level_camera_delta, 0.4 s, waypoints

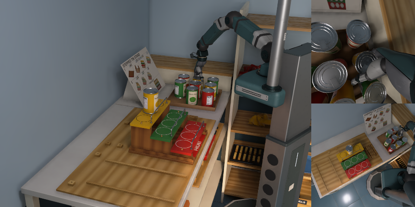R 303 874 2311, 17 80 -58, -23 60 77, 96, tips 18 11 127, 24 134 108, 4 135 117. Base. Camera 969, 0 41 91, 100 -1 0

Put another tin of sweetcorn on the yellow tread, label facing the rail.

R499499500500499500476t505541495i499484510m500498501 B500500500
